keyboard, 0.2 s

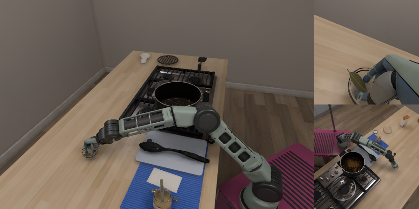R -363 800 696, -27 94 -21, -83 -12 54, 12, tips 12 23 104, 13 58 105, 5 37 62, -8 34 56, -18 33 50. Camera 823, -2 59 81, 100 3 0

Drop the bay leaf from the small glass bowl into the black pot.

> x5 thumb 0 2 0 index 0 -3 0
